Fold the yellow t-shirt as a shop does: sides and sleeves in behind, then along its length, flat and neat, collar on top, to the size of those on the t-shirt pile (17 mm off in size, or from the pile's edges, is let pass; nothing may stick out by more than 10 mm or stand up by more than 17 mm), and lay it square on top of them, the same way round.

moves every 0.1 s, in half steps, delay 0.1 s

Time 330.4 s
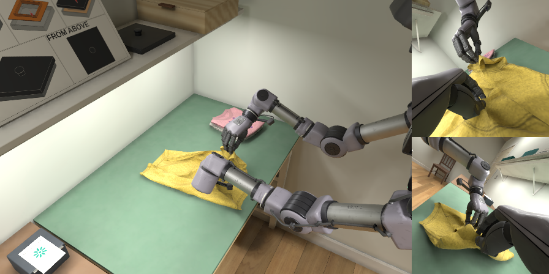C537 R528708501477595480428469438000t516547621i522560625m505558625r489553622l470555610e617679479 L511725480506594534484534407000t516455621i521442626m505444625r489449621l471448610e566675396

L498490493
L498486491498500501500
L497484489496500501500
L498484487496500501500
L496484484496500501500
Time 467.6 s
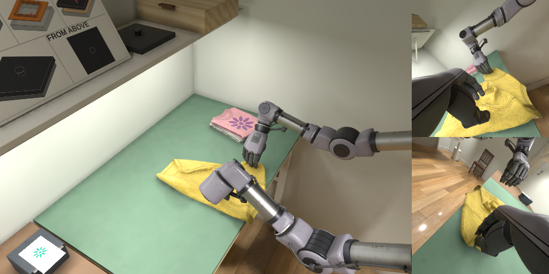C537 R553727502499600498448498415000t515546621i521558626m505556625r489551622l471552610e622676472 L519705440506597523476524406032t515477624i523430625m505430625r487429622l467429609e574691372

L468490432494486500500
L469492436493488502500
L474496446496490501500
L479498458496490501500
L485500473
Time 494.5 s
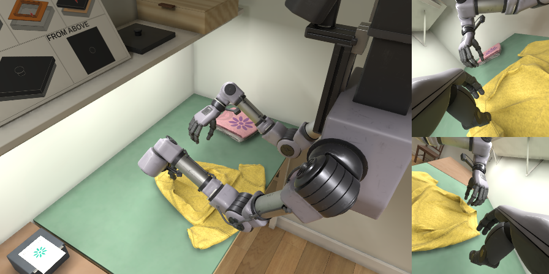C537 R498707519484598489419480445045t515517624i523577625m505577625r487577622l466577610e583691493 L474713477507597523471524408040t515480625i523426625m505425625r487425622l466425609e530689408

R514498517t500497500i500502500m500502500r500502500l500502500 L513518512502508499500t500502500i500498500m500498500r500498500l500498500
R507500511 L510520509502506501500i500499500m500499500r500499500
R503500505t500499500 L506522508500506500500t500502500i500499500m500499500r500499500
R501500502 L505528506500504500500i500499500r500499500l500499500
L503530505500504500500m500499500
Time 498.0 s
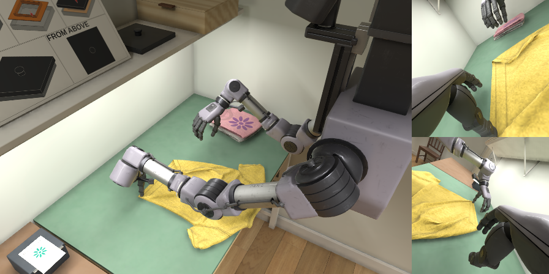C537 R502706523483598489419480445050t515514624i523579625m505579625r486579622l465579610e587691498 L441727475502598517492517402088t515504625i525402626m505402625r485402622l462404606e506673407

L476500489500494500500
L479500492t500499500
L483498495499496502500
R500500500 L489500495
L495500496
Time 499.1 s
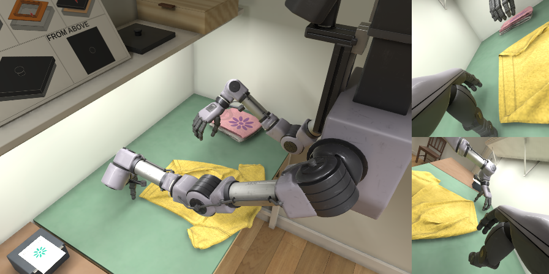C537 R502706523483598489419480445050t515514624i523579625m505579625r486579622l465579610e587691497 L434727472500599517497517402090t515505625i525401626m505401625r485401622l461403606e501669406

R489500480498496499500 L501494498t500498500r500501500l500501501
R483500472498494499500t500502500i500499500r500499500 L499490498500502500500t500493501i500503501m500502500r500503500l501502501
R476502462499492502500t500505500i500498500m500499500l500499500 L499488496t500499500i500502500m500502500r500502500l500498499
R472502454499492504500t500501500i500499500m500498500r500498500l500500499 L500484494498504499500t500498500m500501500r500504500l500500501
R470504447497490503500t500502500i500499500m500499500l500498500 L505486491498506499500t500490501i500505500m500503500l500502501
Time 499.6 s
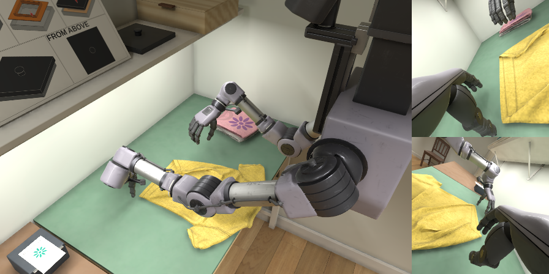C537 R497706516482598487423478441046t515517624i523578625m505578625r486578622l465579610e583691493 L434724471500599517496517402083t515502625i525404626m505403625r485403622l461403606e502669405

R468506447498490501500t501506500i500496500m500497500r500498500l500498500 L503484490498506499500t500500499i500500499r500501500l500499500
R468506447499490502500t500501500i500499500m500499500 L505488489498508499500t500499499i500502500m500505500r500503500l500501501
R469508449499490502500t500505500i500497500m500498500l500498500 L505490489498508499500t500502499i500503500m500505500r500504500l500502501
R472510452498492501500t500498500i500499500m500499500r500499500 L510494488498510499500t500498500i500505500m500505500l501505502
R475508457498492501500i500499500 L510494488498510501500t500496500i500505500m500505500r500504500l502508503
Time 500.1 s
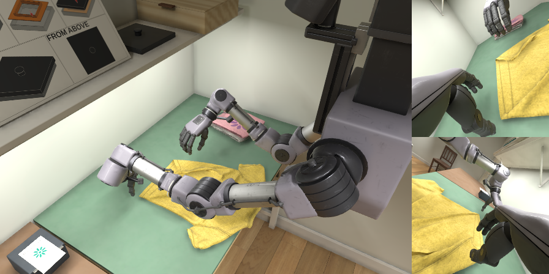C537 R489708501482597483429475434039t515521624i523575625m505575625r487576622l466577609e574690482 L435721468502599515489515402076t515499625i525408626m505409625r485408622l462405607e501670404

R475510457499492502500 L512494487496512501500i500503500m500505500r500504500l502509502
R477510460499492502500t500499500r500499500l500499500 L515494486496514499500t500496500i500505500m500505500r500505500l502509501
R479512465498492501500 L515494484496516501500t500494500i499508500m500505500r500504500
R482512470498492501500 L516496482496516501500t500491500i499510500m500505500r500505500l501505500
R485514475499494502500 L517496484496516501500t500490500i499509500m500505500r501507500l501505500
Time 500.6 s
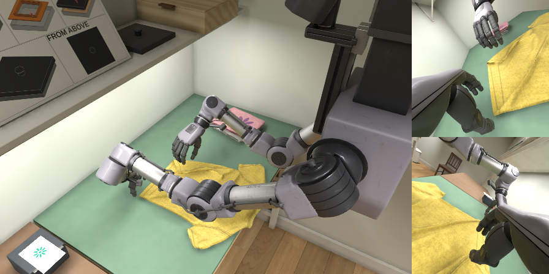C537 R483711491482596480434473430041t515519624i523574625m505575625r487575622l466575609e569688475 L439719464502599511477511403061t515492625i524416626m505416625r486414622l464417609e502671403

R485516475499494502500 L517498484496516501500t500490500i500504500m500505500l501506500
R488516478 L517498486496514501500t500497500i500505500m500505500r500505500l501505500
R491514483500496500500 L514500489496510501500t500497500i500505500m500505500r500505500l501505500
R493516488500496500500 L509500492496508499500t500497500m500505500r500505500
R495518490500496500500 L506500495498506499500t500493499i500504499m500502499r500505500
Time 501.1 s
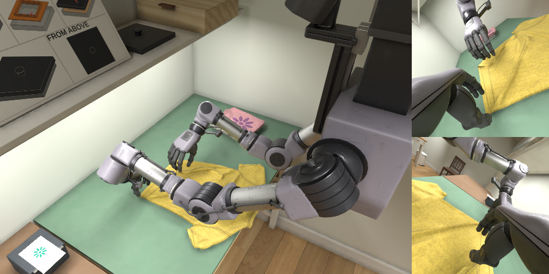C537 R479715485483596479438473427041t515519624i523574625m505575625r487575622l466575609e566687471 L443719460502600507465507407043t515483625i523426626m505424625r487423622l466425609e503673403

R496524493500496500500 Lt500486497i499507498m500504499
R496528493500496500500t500499500i500501500m500501500r500501500l500501500 Lt500499500i500499500m500502500
R497532495500496500500 Li500498501
R497532495i500502500m500502500
R499528498500498500500t500499500i500501500m500501500r500501500l500501500 Li500499500
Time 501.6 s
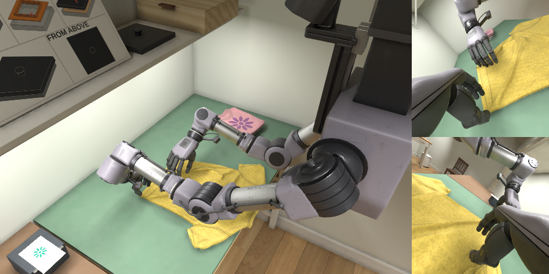C537 R478723483483596478441473424042t515518624i523575625m505575625r487576622l466576609e566686471 L444719460503600507463507407035t515477624i523428626m505427625r487427622l466427609e503673403

R499520498t500498500i500502500m500502500r500502500l500502500
R496510505t500497500i500502500m500502500r500502500l499502500
R494502513502502501500t500498500m500501500
R491500522502506499500t500496500i500504500m500504500r500504500l499504500
R488500526503508497500t500499500i500501500m500501500r500502500l500501500
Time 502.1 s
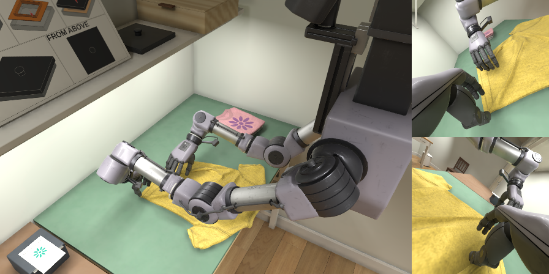C537 R477726484483596479440473424047t515516624i523578625m505578625r486578622l465578609e565686473 L444719460503600507463507407036t515479625i523427625m505428625r487427622l466427609e503673403

R488500528505506497500t500496500i500504500m500504500r500504500l499504500
R490500528505506497500t500499500i500501500m500501500r500501500l500501500
R491500529502508499500t500495500i500504500m500504500r500504500l499504500
R491500529502508499500t500499500i500501500m500501500r500501500l500501500 L500500500
R491500529502510499500t500496500i500504500m500504500r500504500l499503500
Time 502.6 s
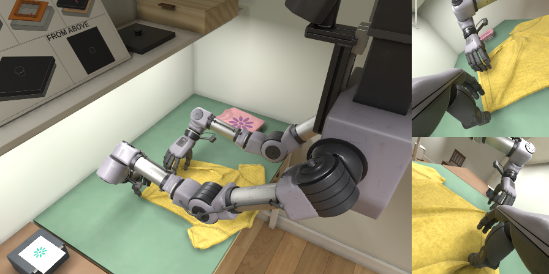C537 R475726492484597483435477428055t515512624i524582625m505582625r486582622l464583609e563683477 L444719460503600507463507407036t515479625i523427625m505428625r487427622l466427609e503673403

R492500527501510498500t500499500i500501500m500501500r500501500l500501500
R494500527501510498500t500496500i500504500m500504500r500504500l499504500
R493500529502510499500t500499500i500501500m500501500r500501500l500501500
R493500529502508499500t500495500i500504500m500504500r500504500l499503500
R493500529502508499500t500499500i500501500m500501500r500501500l500500499
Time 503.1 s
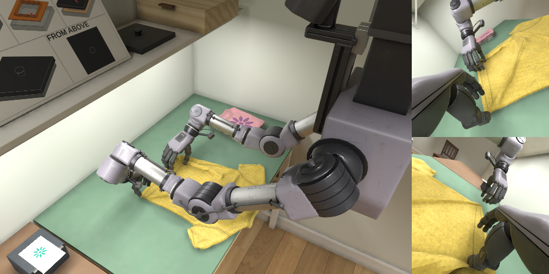C537 R472726500485598486428479434062t515509624i524585625m505585625r486586622l464586610e562681481 L444719460503600507463507407036t515479625i523427625m505428625r487427622l466427609e503673403

R493500529502510499500t500495500i500504500m500504500r500504500l500502500
R493500529502510499500t500499500i500501500m500501500r500501500
R493502529503510497500t500495500i500504500m500505500r500505500l499504499
R493500531502508499500t500498500i500501500m500502500r500501500l500501500
R493500531501508498500t500495500i500505500m500505500r500504500l499504499
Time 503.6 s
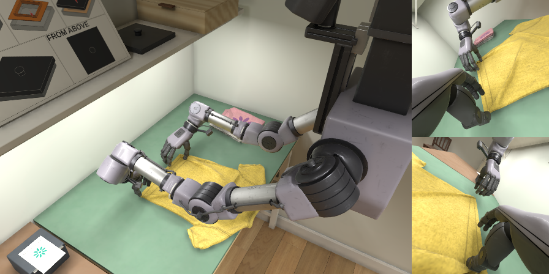C537 R471727508486598489422482440071t515504624i524589626m505590625r485590622l463589609e561679485 L444719460503600507463507407036t515479625i523427625m505428625r487427622l466427609e503673403

R495500532501508498500t500498500i500502500m500501500r500501500l500502499
R497500530500508500500t500495500i500505500m500504500r500505500l499504498
R499500531500508500500t500498500i500502500m500502500r500502500l499503499
R499500531500508500500t500495500i500505500m500505500r500505500l499506498
R497498532502508501500t500498500i500502500m500502500r500502500
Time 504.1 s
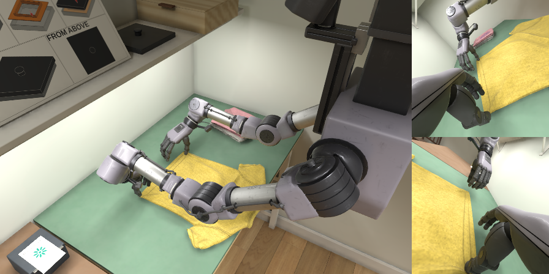C537 R470727516486598490418483446080t515499625i525594626m505594625r485594622l463591608e560675491 L444719460503600507463507407036t515479625i523427625m505428625r487427622l466427609e503673403

R499500533502508501500t500496500i500504500m500504500r500505500l499505498
R501500532500506500500i500502500r500502499l499502499
R502500530500506500500t500497500i500502500m500503500r500503499l500502499
R500500529t500498500
R499500523500504500500r500501500
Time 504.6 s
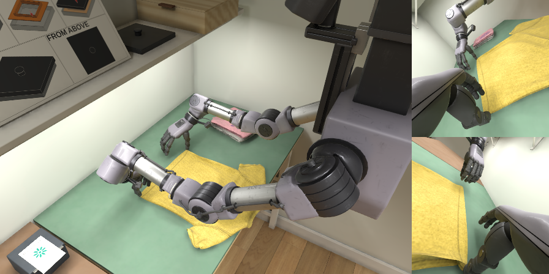C537 R470727526485599491414483451090t515494625i525599626m505599626r485599621l461597606e559671497 L444719460503600507463507407036t515479625i523427625m505428625r487427622l466427609e503673403

R499498516500504500500
R501500511t500501500
R502500507
hold
hold
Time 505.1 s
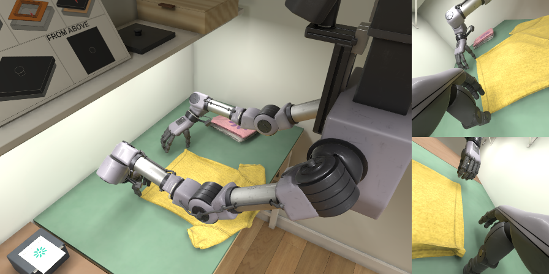C537 R470727529485599491413483453089t515495625i525599626m505599625r485599621l461597606e559669498 L444719460503600507463507407036t515479625i523427625m505428625r487427622l466427609e503673403

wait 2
R500496500t500501500i500499500m500499500r500499500l500502499 L501498498
R502490501t500504501l500499500 L502496494
R504486501501500498500t500501500r500498500l500502499 L500496492500498500500
R508484500501498496500r500498500l500499500 L501496490
R510480501t500506501i500497501m500498500r500495500l501497502 L502494488500498500500
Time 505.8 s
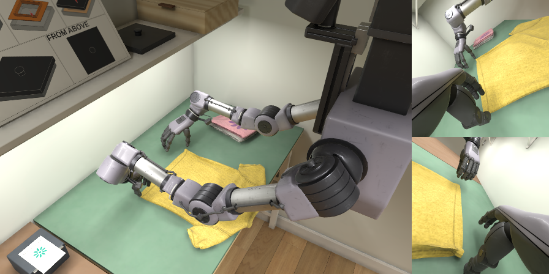C537 R470725529485599492413483453086t515497625i525598626m505599625r485598621l461597605e559670498 L444718459503600507464507407036t515479625i523427625m505428625r487427622l466427609e503674402

R512478502502496499500t500499500i500499500m500499500r500498500l499503499 L502492486
R516478503503496497500t500502500i500496500m500496500r500496500l500502499 L503492484498498499500
R518476503501496496500t500500499i500498499m500495500r500496500l500499500 L503492484498498501500
R520478502501494496500t500503499i500496500r501494500l501495502 L502492486500498500500
R527480502501494496500t500506500i500496500m500495500r501494500l501495502 L504492487500498500500
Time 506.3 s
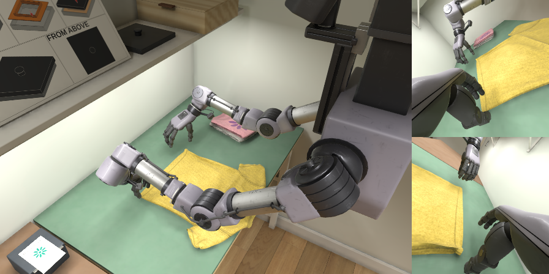C537 R474718529489599493415487449080t515499625i525594626m505594625r485592621l462595607e562673498 L444716455502600506466506406036t515479625i523427625m505428625r487427622l466427609e505677398

R530480503501494496500t500504500i499494500m500494500r501494500l501495502 L503490484500498500500t500499500i500501500m500501500r500501500l500501500
R534480504501492498500t500504500i499492500r500495500l501495501 L503492484500496500500
R538482505501492498500t500504500i500496500m500494500r500495500l501495500 L501492484
R544482505503490497500t500507500i500496500m500495500r500495500l501496500 L503492484498498499500
R545484503501490496500t500509500i500495500m500494500r500495500l501496500 L502492486
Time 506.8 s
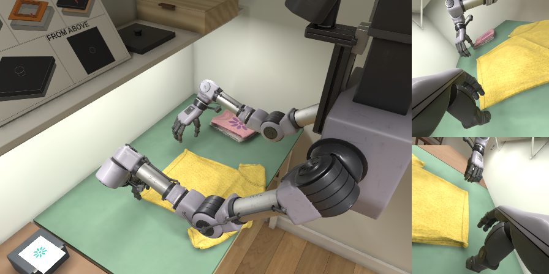C537 R483713530491599494418489444066t515505625i524586626m505587625r486585621l464585610e566677498 L445714451502600506468506406035t515478625i523428625m505428625r487428622l467427609e506679395

R544486505501490496500t500510500i499491500m500492500r500495500l501495500 L502492486500498500500
R544488505501492496500t500510500i499490500r500495500l501494500 L502492488500498500500
R539490503501492498500t500508500i500495500m500495500r500495500 L501496490
R532492503501494498500t500503500i500495500m500495500r500495500l501496500 L500496492500498500500
R520494502501496498500t500503500i500496500m500495500r500495500l501496500 L502496494
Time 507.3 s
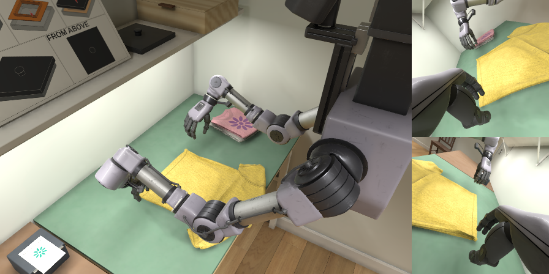C537 R495709531494600495423492437043t515518625i523576626m505577626r487577621l465578609e573682501 L445712447502600505469506405035t516478625i523428625m505428625r487428622l467427609e506681393

R513498500i500498500m500499500l501495500
R506500500500498500500t500510498i500495499m500498499
Rt499502500i500499500m500498500l500499500 L500500500
Rt500505499i500496500m500497500l500499500
Rt500497500i500501500
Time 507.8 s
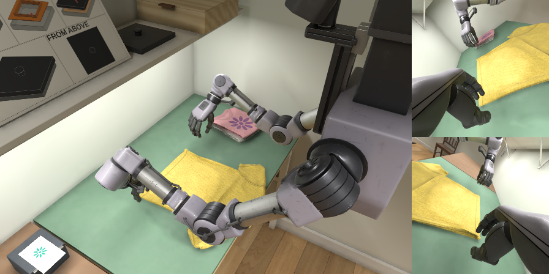C537 R498709532494600496424493435031t515525624i523571625m505572625r487572621l467573609e575683501 L446711447502600505470506405035t516478625i523428625m505428625r487428622l467427609e506681392

B499500500
B493500500
R500500500 B482500500
B469500500
L506504495 B457500499
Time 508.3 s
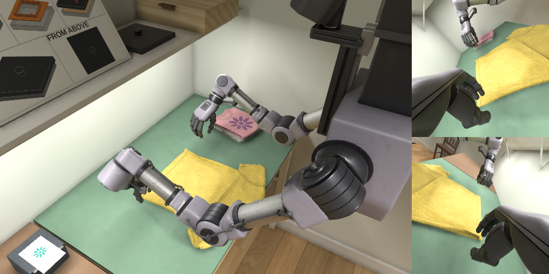C537 R501708529494600496424493435033t515523624i523571625m505571625r487572621l467572609e578683500 L449711444502600506470506405035t515478625i523428625m505428625r487428622l467427609e509681390

B448500499
B442501499
B437501500
B436500500
B438500499
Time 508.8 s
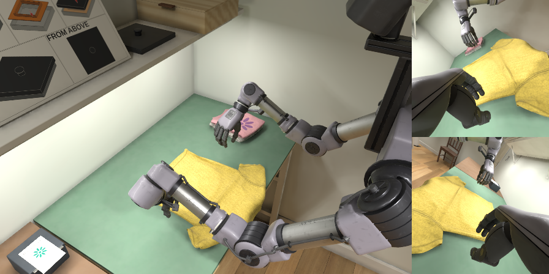C537 R528709513495600496424493435033t515523624i523571625m505571625r487572621l467572609e602683485 L475711428502600505470506405035t515478625i523428625m505428625r487428622l467427609e533681375

B443500499
B450500500
B461500500
R494496505500500500500 B472501499
B484501499
